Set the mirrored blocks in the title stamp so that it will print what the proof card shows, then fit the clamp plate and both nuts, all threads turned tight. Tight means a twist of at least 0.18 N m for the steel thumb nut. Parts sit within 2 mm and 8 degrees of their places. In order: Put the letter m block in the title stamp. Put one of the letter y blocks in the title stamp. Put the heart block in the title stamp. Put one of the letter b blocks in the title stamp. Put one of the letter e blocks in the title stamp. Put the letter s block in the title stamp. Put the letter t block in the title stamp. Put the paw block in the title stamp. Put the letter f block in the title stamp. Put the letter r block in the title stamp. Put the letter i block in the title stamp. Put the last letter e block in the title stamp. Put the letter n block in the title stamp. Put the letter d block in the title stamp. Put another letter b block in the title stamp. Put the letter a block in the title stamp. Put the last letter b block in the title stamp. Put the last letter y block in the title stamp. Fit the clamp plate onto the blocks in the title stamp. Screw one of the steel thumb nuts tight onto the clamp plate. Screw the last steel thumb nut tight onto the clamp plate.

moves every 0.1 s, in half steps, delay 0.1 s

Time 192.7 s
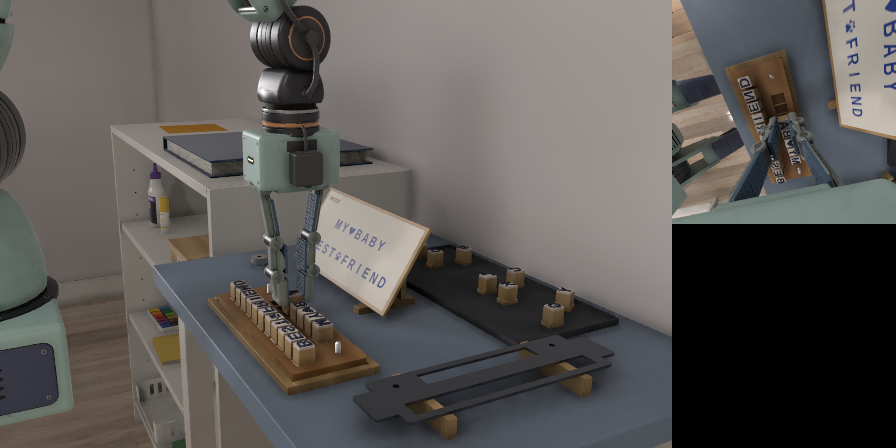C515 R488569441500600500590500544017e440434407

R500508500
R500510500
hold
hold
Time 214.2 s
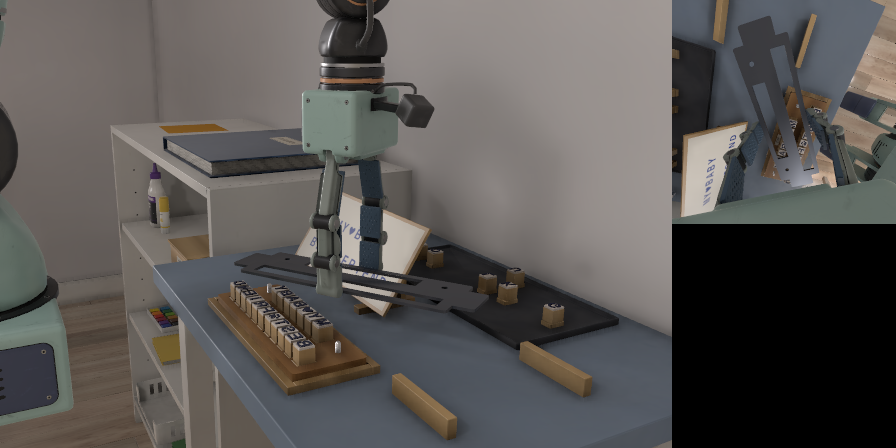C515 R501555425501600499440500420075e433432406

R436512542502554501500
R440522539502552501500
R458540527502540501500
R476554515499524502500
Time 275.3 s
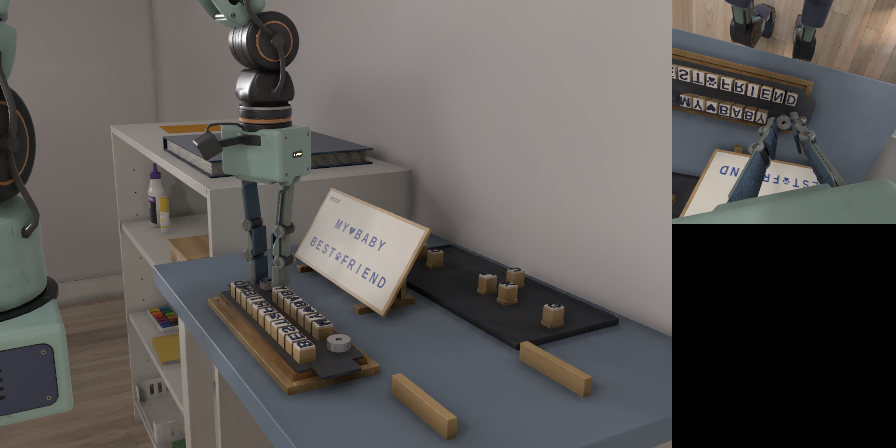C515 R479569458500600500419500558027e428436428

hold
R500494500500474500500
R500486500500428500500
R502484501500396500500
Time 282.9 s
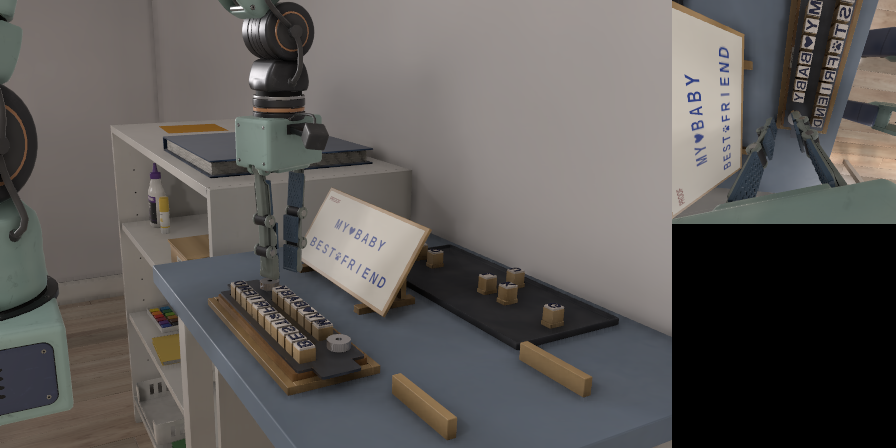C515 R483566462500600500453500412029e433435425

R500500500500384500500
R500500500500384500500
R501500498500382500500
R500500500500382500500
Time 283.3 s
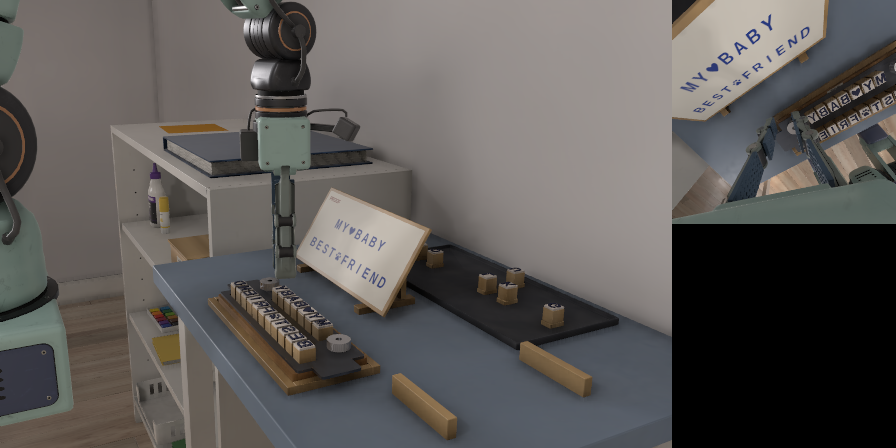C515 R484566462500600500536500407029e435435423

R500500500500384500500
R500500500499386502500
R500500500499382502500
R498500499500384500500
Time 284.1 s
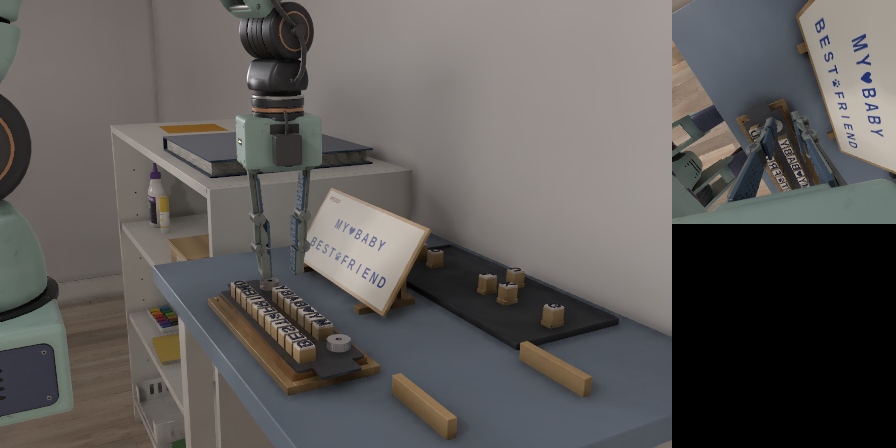C515 R482566460501600500586500552029e437434417

R486504488500384500500
R489510491499382502500e501500498
R496514495499384502500
R498516499500392500485
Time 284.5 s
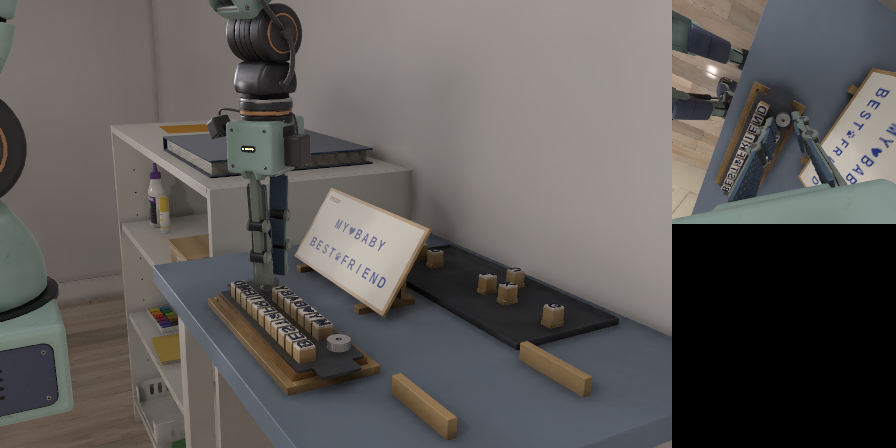C515 R480568458500600499516500599029e437434416

R500512500500432500500
R500504500500474500500
hold
R500502500500508500500
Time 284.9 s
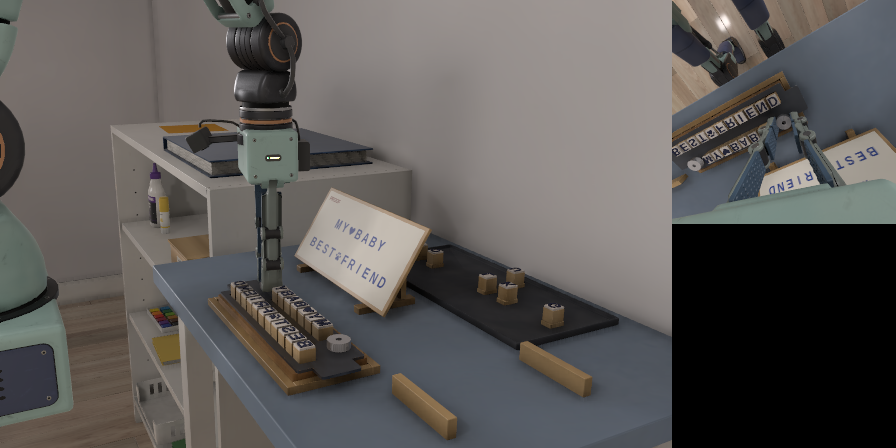C515 R480569458500600499475501597023e438435416

R500502500500550500500
R500502500500594500500
R500502500500614500500
R500502500500618500500
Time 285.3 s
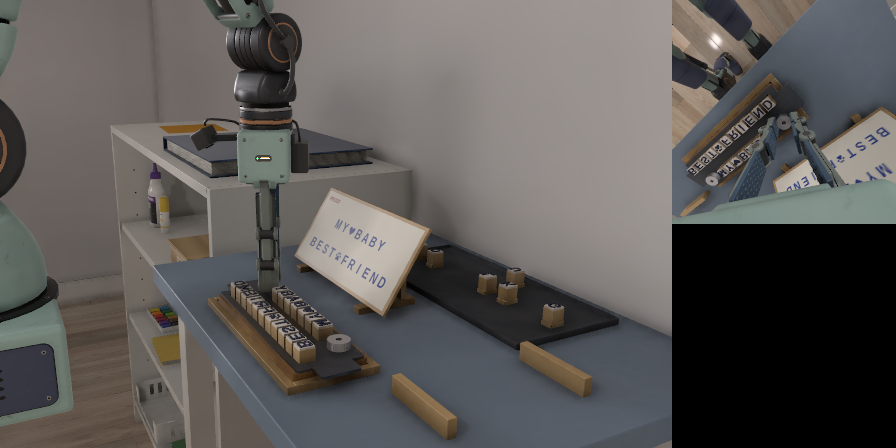C515 R480569458500600500520500598022e438435417

R500504500500618500500
R500504500500620500500
R500502500500618500500
R500502500500618500500
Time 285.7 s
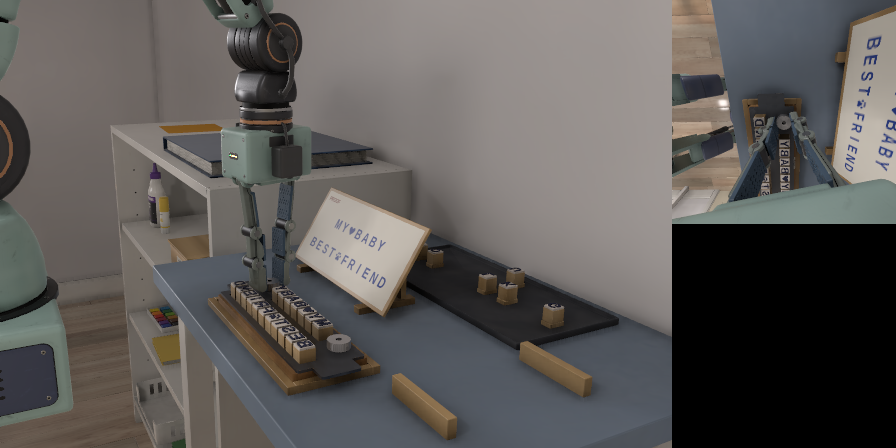C515 R479569458500600500588500547022e436435418

R500502500500618500500
R500502500500616500500
R500502500500616500500
R500502500500620500500
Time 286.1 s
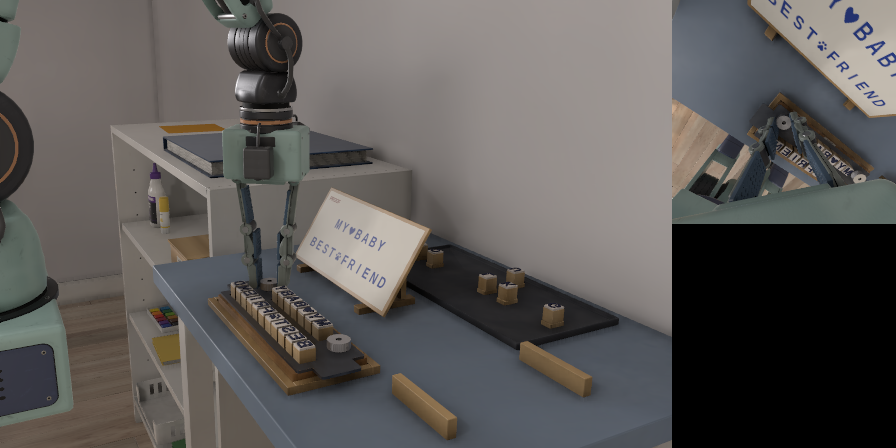C515 R479569458500600500593500463022e435435420

R500502500500618500500
R500502500500618500500
R500502500500618500500
R500502500500616500500e488502518
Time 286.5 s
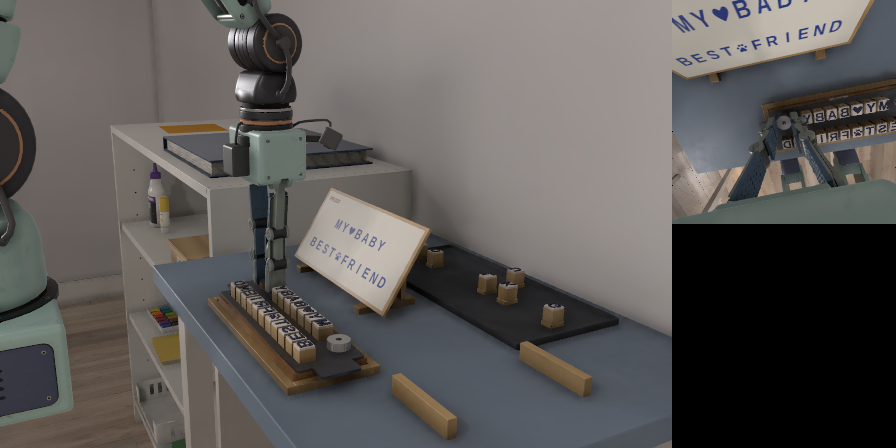C515 R479569458500600500531500405022e433435422

R500502500500618500500
R500502500500620500500
R502502501500618500500
R502502501500616500500
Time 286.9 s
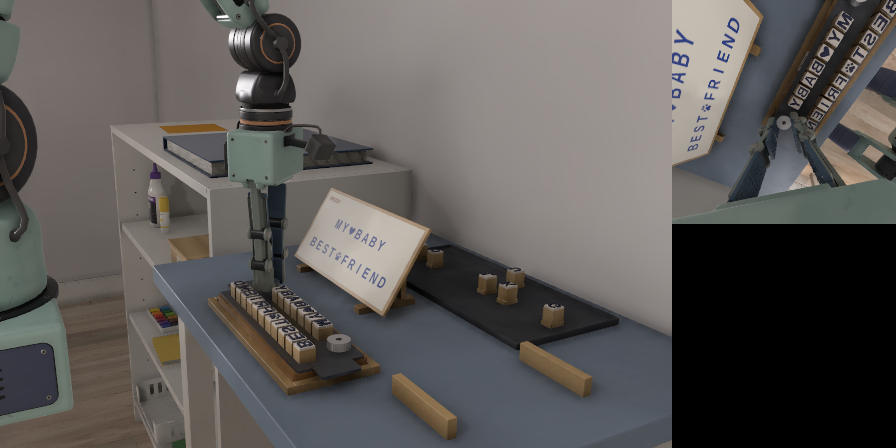C515 R479570458500600501447500415022e430435425

R500502500500616500500
R500502500500618500500
R500502500500620500500
R500502500500618500500
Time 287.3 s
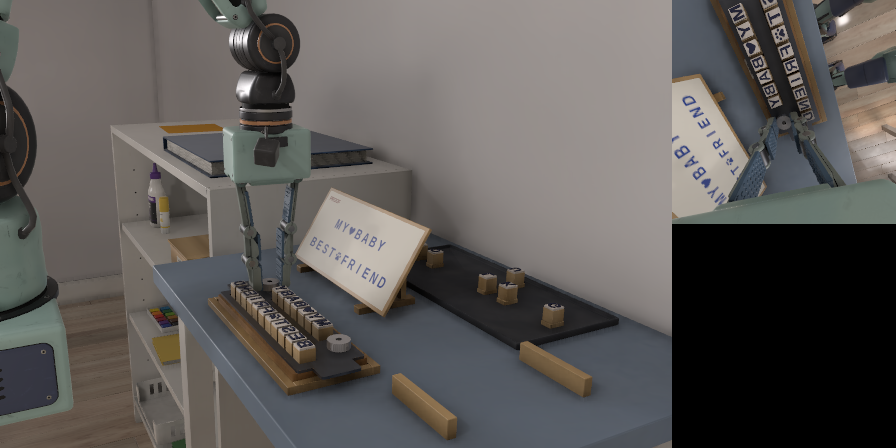C515 R479570458500600501401500487022e428436428

R500502500500616500500
R500502500499608502500
R502502501499568502500
R500502500500526500500
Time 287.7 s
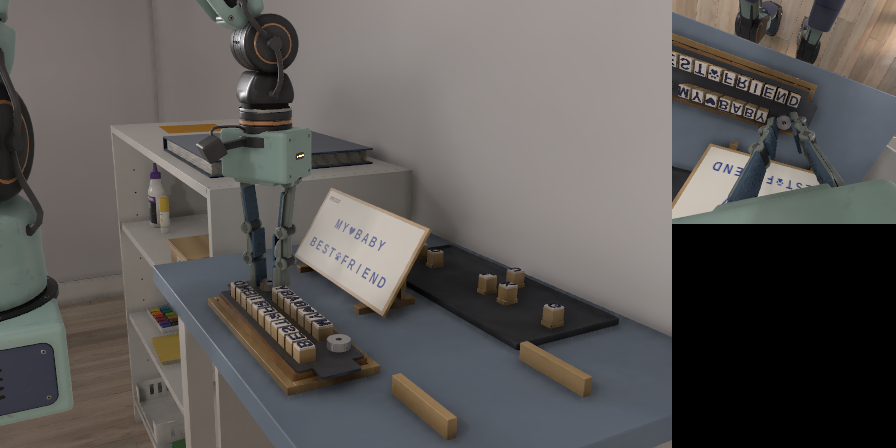C515 R479570458499600500422499562022e425437431

hold
hold
R500502500500498500510
R500502500500498500506
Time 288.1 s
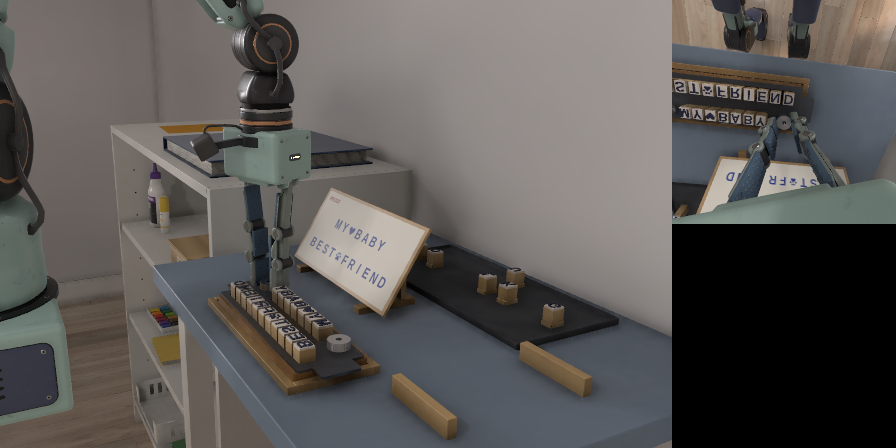C515 R479570458499600501425499566022e425437431

hold
hold
R499498502500492500500
R499490502500452500500
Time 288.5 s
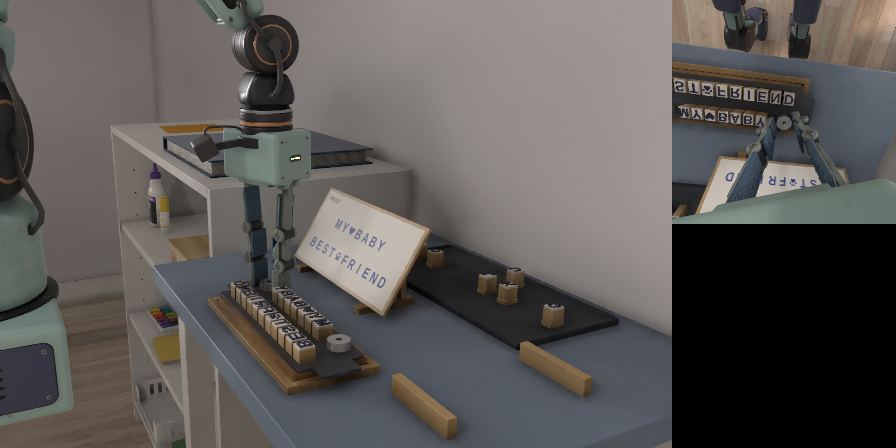C515 R479570458499600501424499565029e425437431

R502482501500410500500
R506482502500390500500
R508488506500386500500
R512494511500386500500
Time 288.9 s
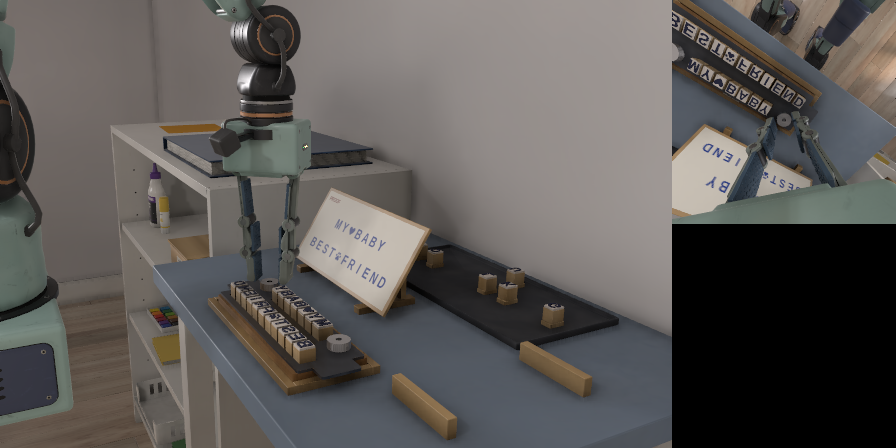C515 R480567458499600500400499505029e428435426

R514498514500386500500
R514500514500386500500
R514500514500386500500
R509500508500384500500e511504502
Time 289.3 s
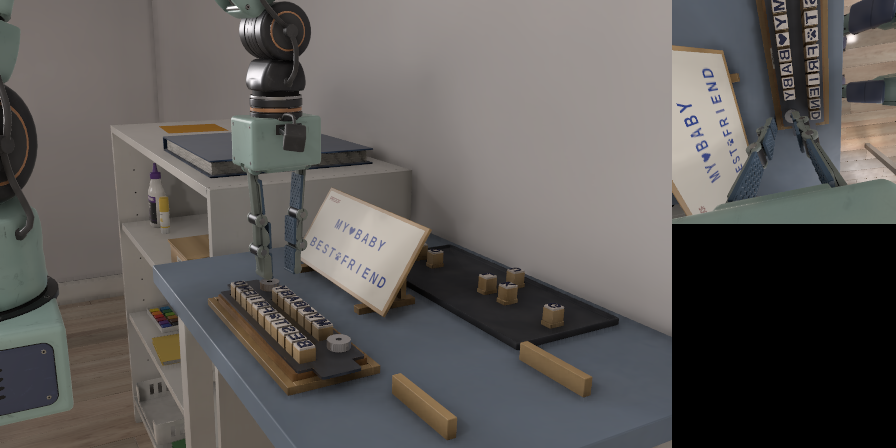C515 R483566461500600500431500428029e431436426

R505500503500384500500
R500500500500384500500
R499500497500384500500
R493502493500384500500
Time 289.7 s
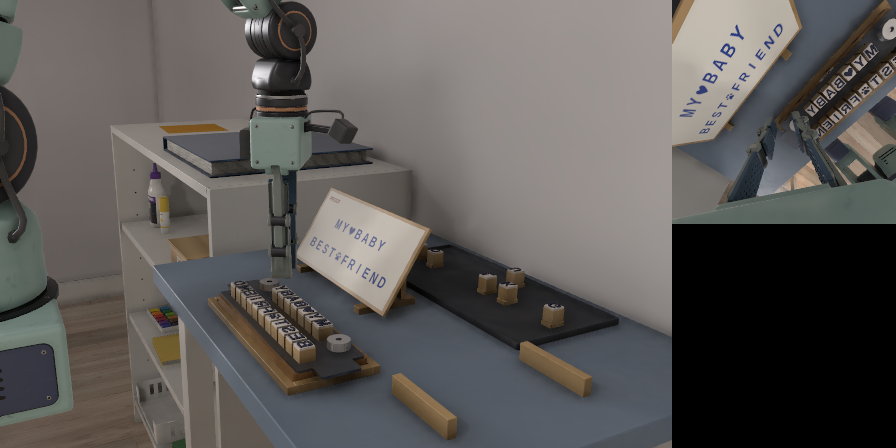C515 R484566462500600500511500401029e433436424

R488500489500386500500
R484500487500386500500
R484500484500384500500
R487504487500384500500
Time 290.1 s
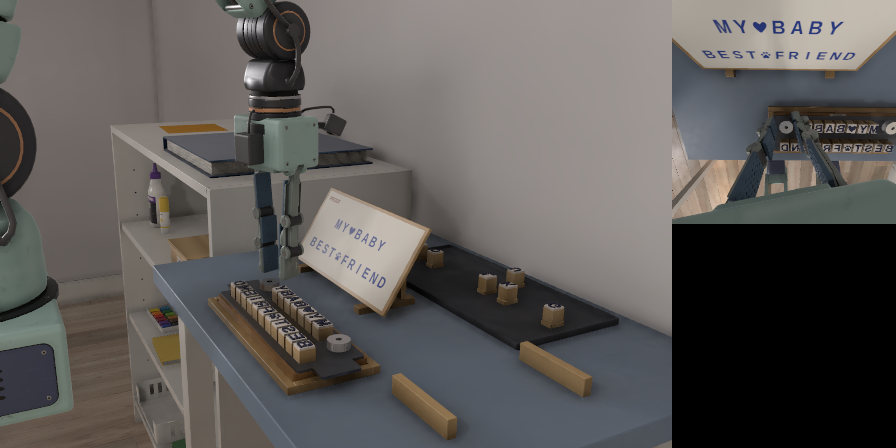C515 R481566459500600500582500443029e433434419

R489510491499386502500
R495516497499384502500
R498518499500392500485
R500512500500434500500
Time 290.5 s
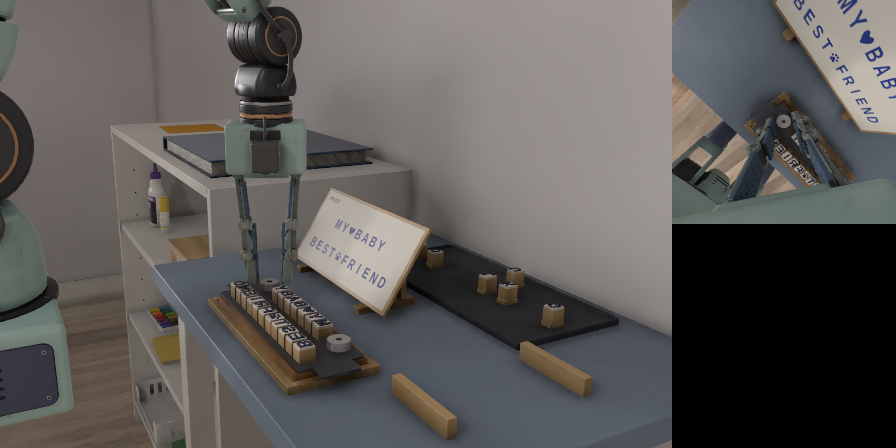C515 R480569458500600500597500525029e436435418

R500504500500476500500
hold
R500500500500508500500
R500500500500546500500
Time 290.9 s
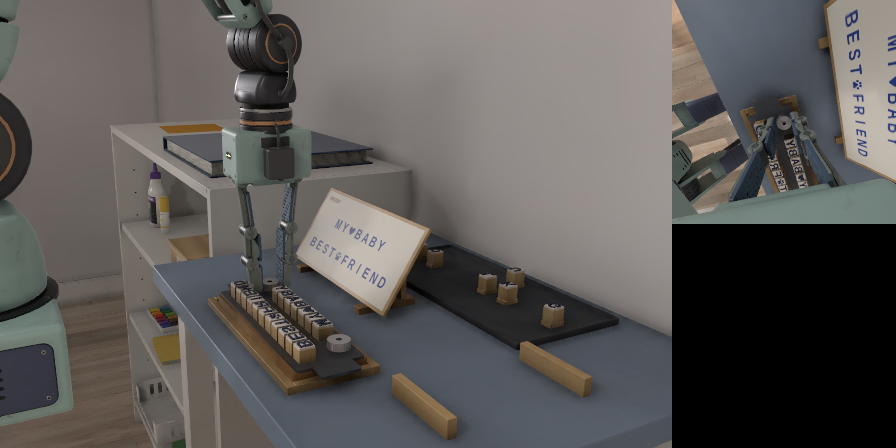C515 R479570458500600500590500543024e436435419

R500502500500586500500
R500502500500604500500e490500515
R500502500500608500500
R500502500500610500500
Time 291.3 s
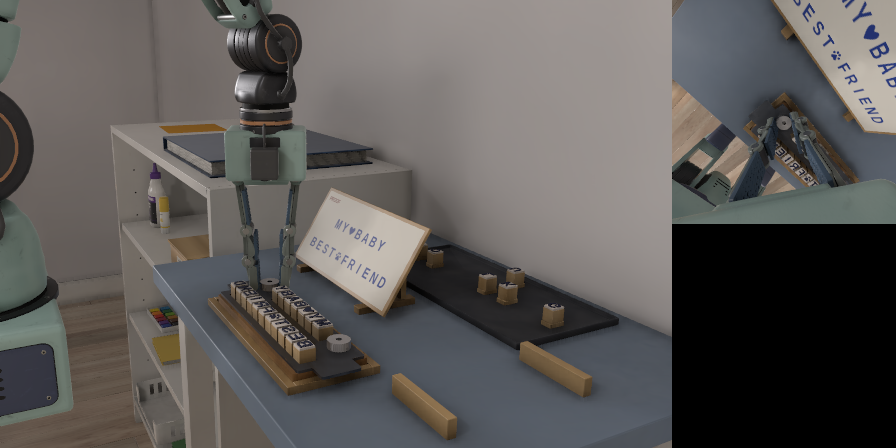C515 R479570458500600500598500482024e434435421

R500502500500608500500
R500502500500610500500
R500502500500610500500
R500502500500608500500
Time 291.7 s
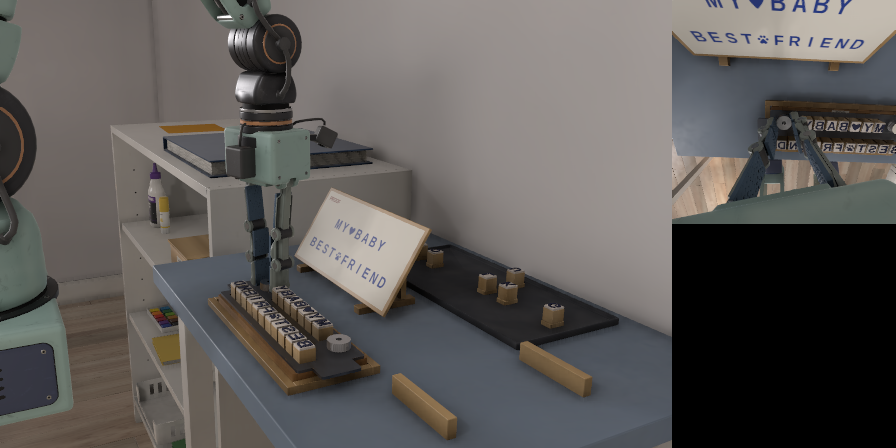C515 R479570458500600500554500416024e433435423

R500502500500608500500
R500502500500610500500
R500502500500610500500
R500502500500608500500
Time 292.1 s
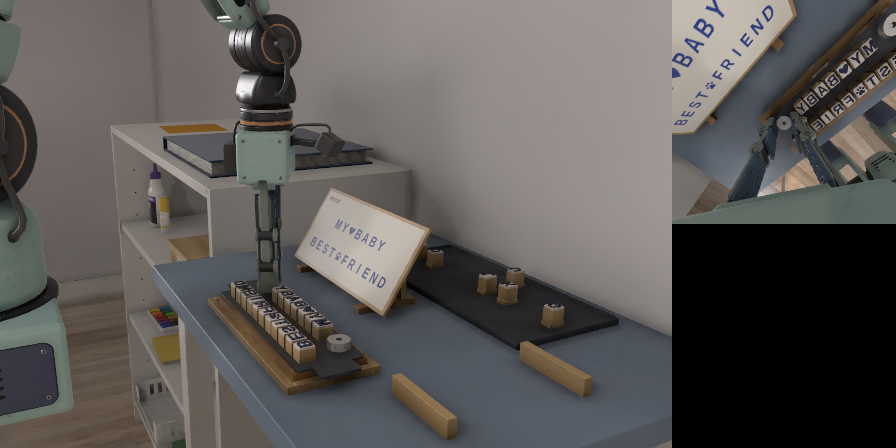C515 R479570458500600500476500403024e431435425

R500502500500610500500
R499502502500608500500
R499502502500602500500
R500502500500566500500
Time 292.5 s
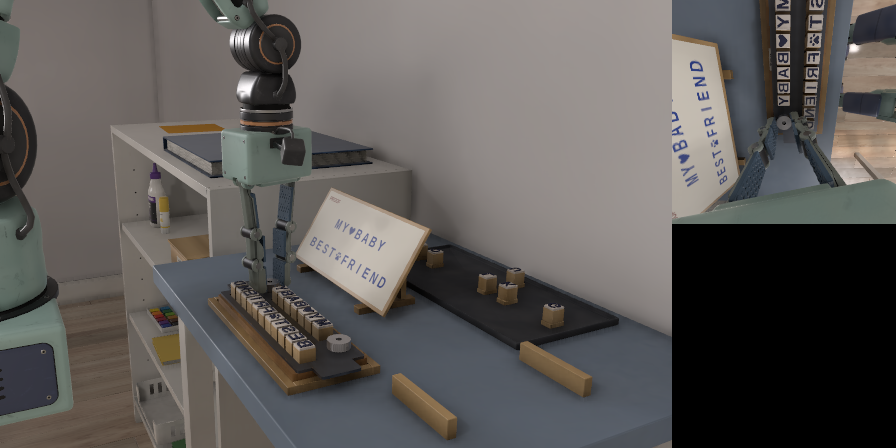C515 R479570458499600500413500450024e429436427

hold
hold
hold
R500502500500522500500
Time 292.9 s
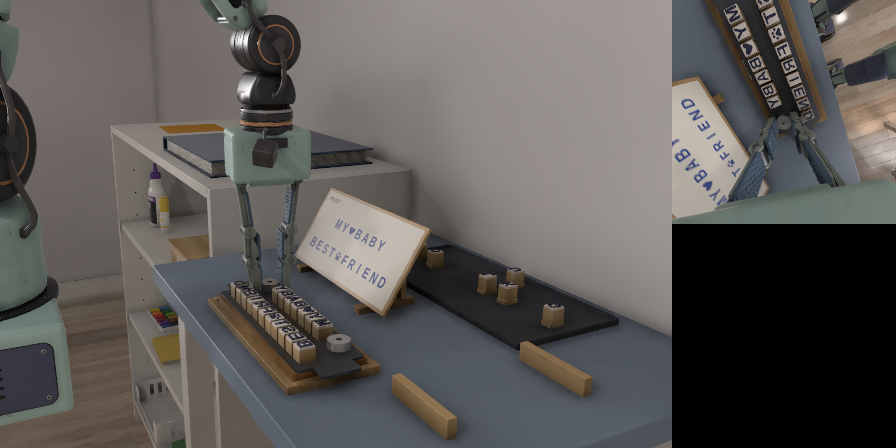C515 R479570458499600500405500468023e429436428

R500502500500542500500
R500500500498532499500
R500500500498514499500
R500500500500504500500
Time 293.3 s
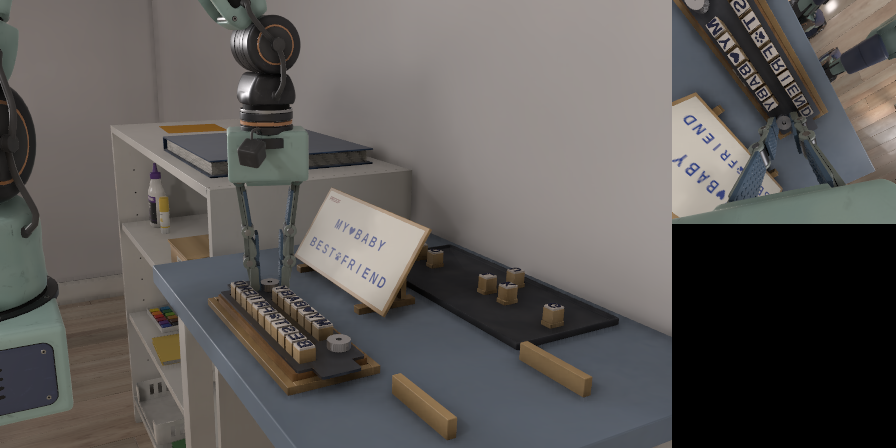C515 R479570458500600500401500487023e428436429

hold
hold
R500500500500524500500e492504509
R500500500500544500500
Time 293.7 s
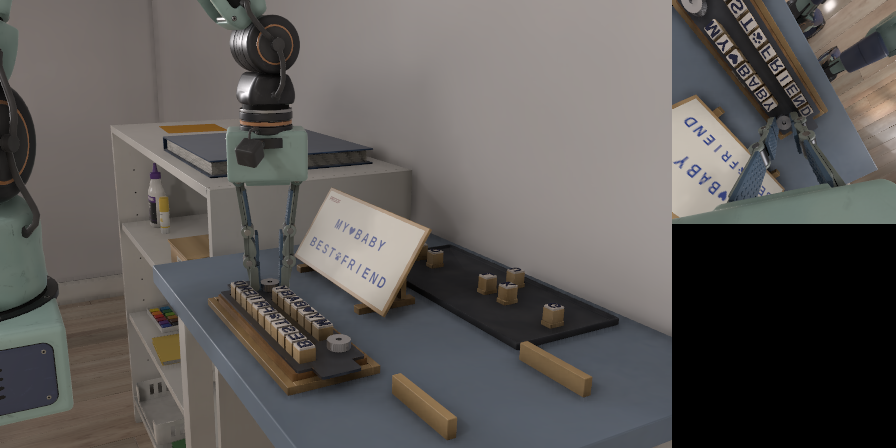C515 R479570458500600500401500489022e427436429

R500500500500534500500
hold
hold
R500500500500502500510
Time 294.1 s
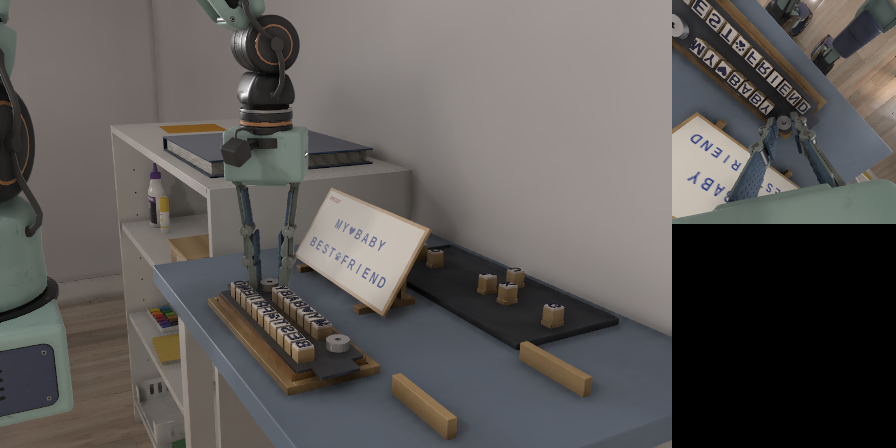C515 R479570458499600500400499508023e426436430

R500500500500502500506
hold
hold
R500500500500494500500
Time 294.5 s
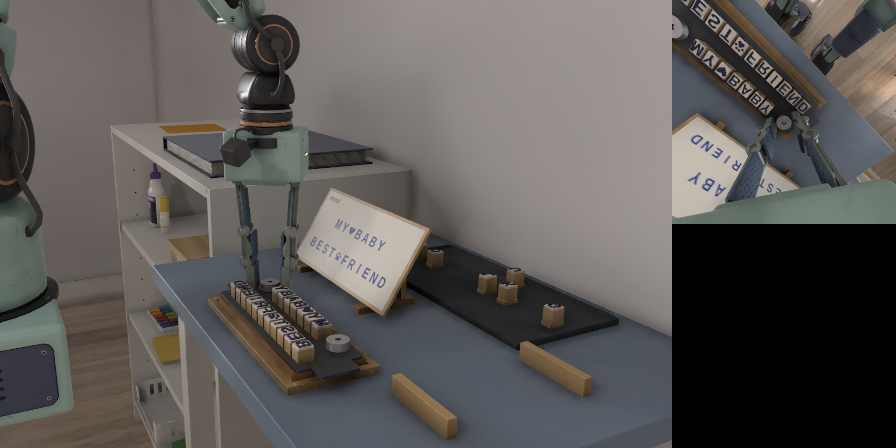C515 R479570458499600500400499509029e426436430

R500492500500466500500
R500482500500434500500
R500486500500422500500
R500496500500420500500
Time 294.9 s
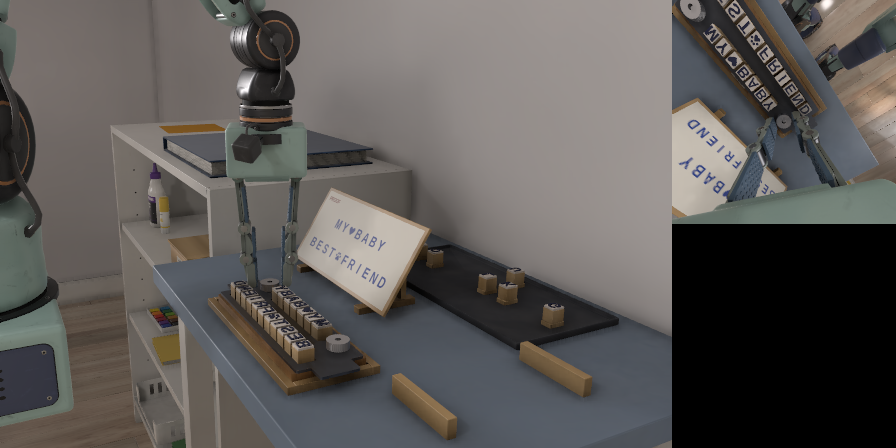C515 R479568458500600500403500476029e427435426

R502508501500420500500
R500516500500426500484
R500514500500452500500
hold
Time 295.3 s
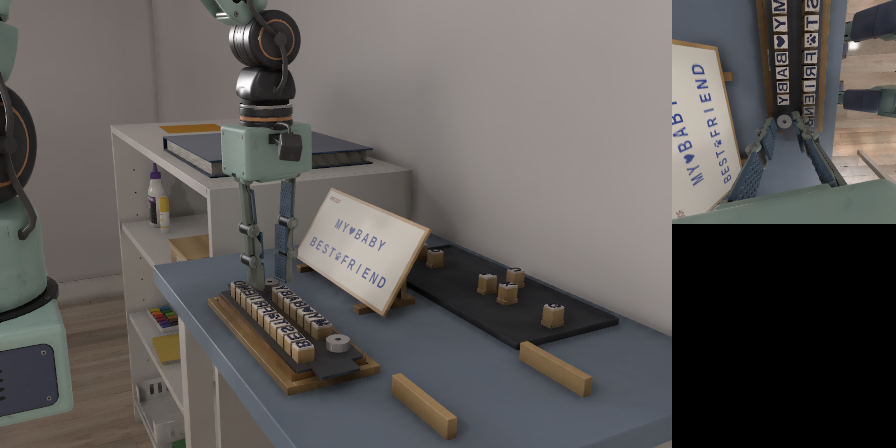C515 R479570458500600500430500429023e430435426

hold
R500502500500508500500
R500502500500550500500
R500502500500594500500
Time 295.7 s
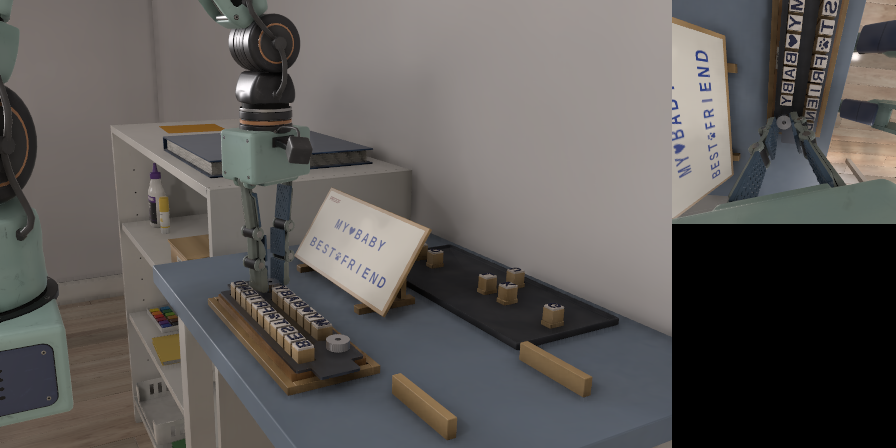C515 R479570458500600500428500431023e429435426

R500502500500614500500
R500502500500612500500
R500502500500570500500e488504518
R500502500500526500500
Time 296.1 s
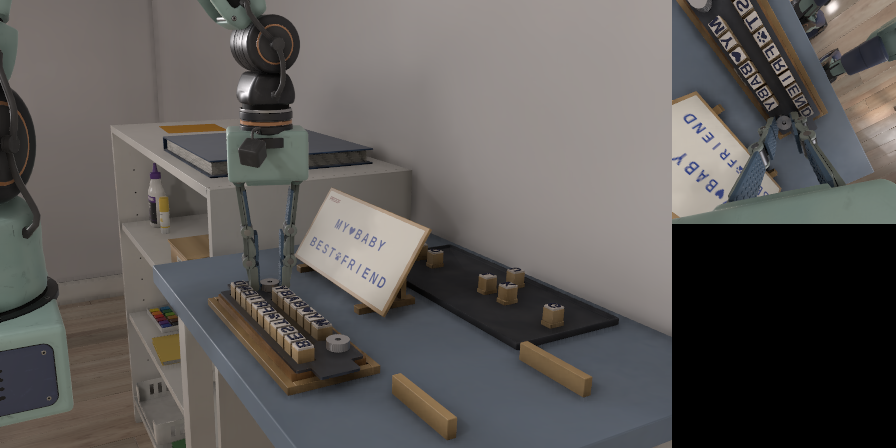C515 R479570458499600500400499500023e427436430

hold
hold
R500500500500500500510
R500500500500500500506
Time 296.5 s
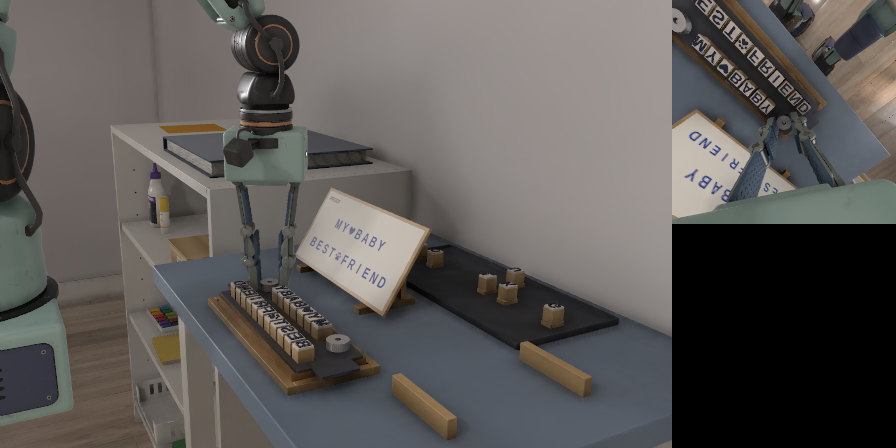C515 R479570458499600500400499504023e426436430

hold
hold
R500484500500498500531
R502454501500496500500
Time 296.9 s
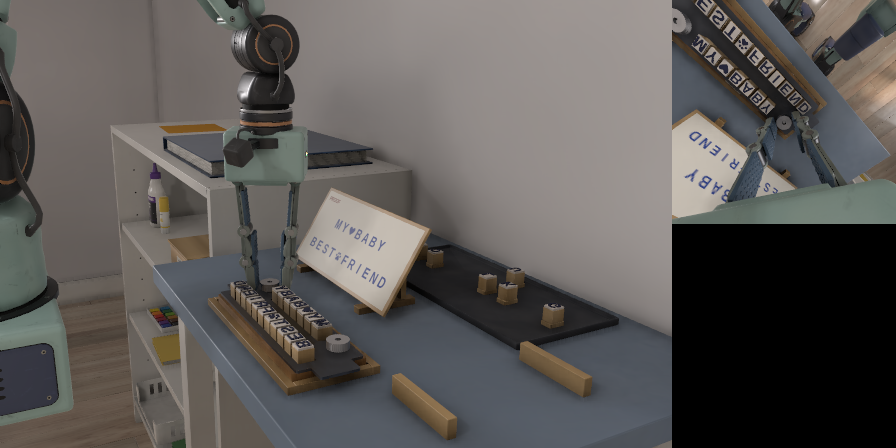C515 R479570458499600500400499504029e426436429

R502434504500472500500
R502430504500432500500
R506432506500406500500
R511434509500398500500
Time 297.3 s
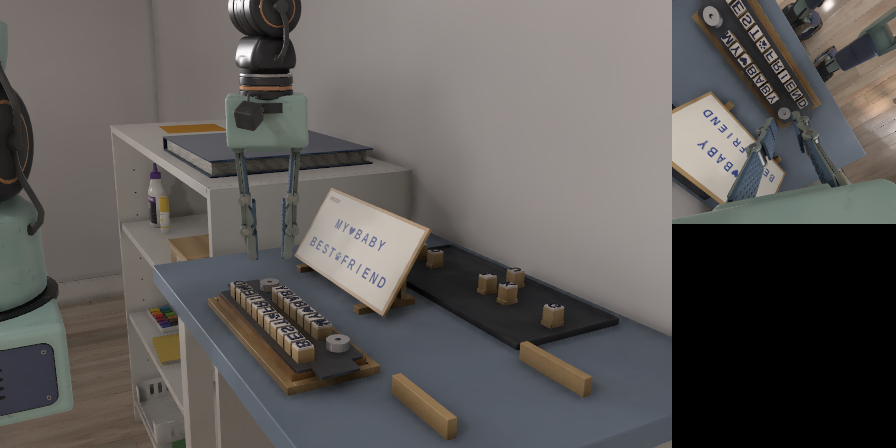C515 R479556459500600501404500471029e424432415

R513440513500400500500
R515444517500404500500
R511460512499430502500
R506482506499468502500
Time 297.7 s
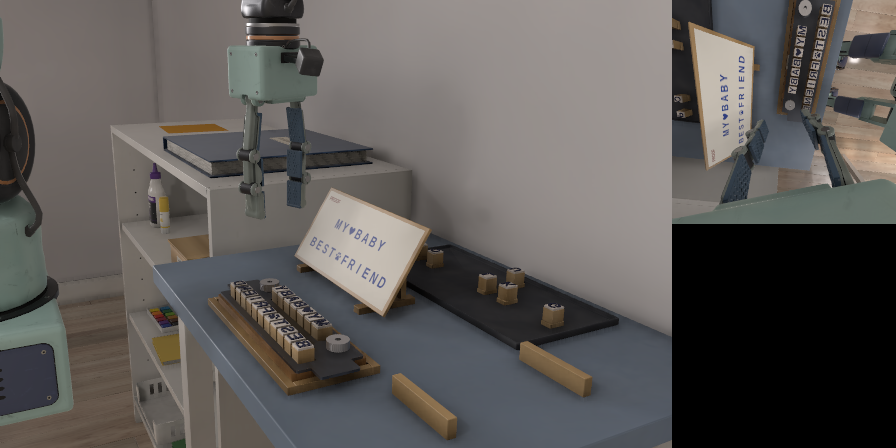C515 R482543461500600501447500415060e424431411

hold
R500500500500500500500
hold
hold
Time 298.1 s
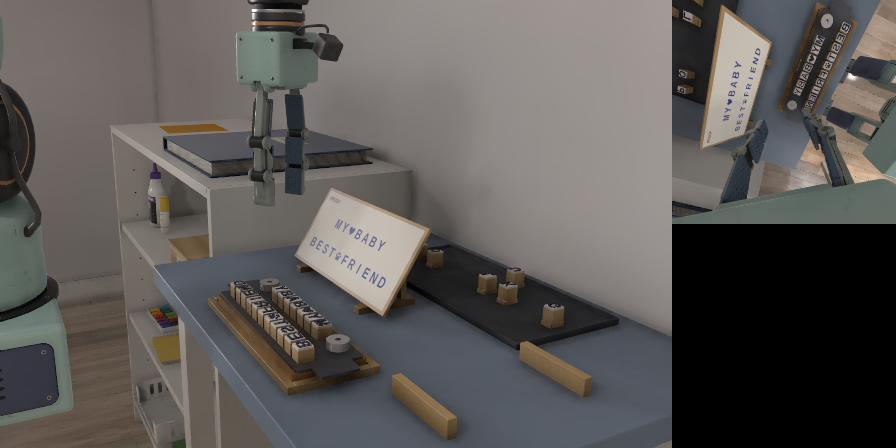C515 R483542462499600500454500411060e424431411

hold
hold
hold
hold
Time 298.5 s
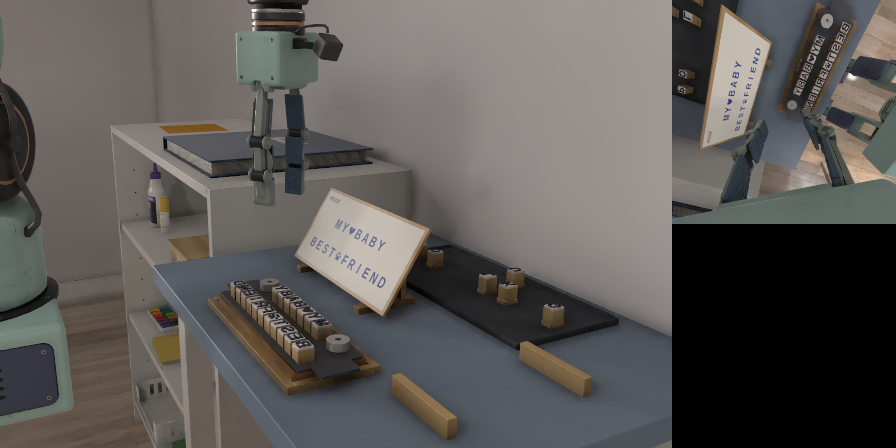C515 R483542462499600500454500411060e424431411

hold
hold
hold
hold
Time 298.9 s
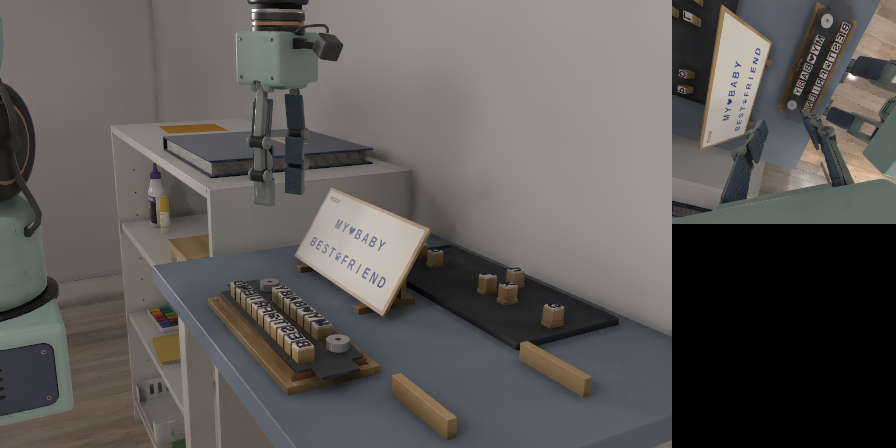C515 R483542462499600500454500411060e424431411

done
